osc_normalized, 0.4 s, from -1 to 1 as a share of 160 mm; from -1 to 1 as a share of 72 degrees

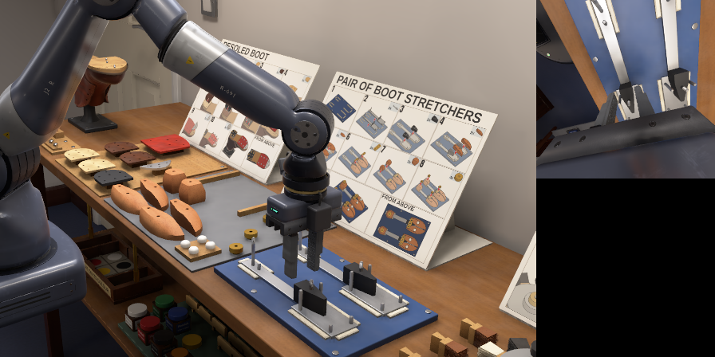R 385 -390 72, -1 0 -100, 100 -6 -1, 34. Base. Camera -248 -1079 577, 59 72 -36, 78 -63 2

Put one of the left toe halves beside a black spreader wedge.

[0.014, 0.247, 0.094, 0.000, -0.003, -0.306, 0.08, 0.000, 0.000, 0.000]
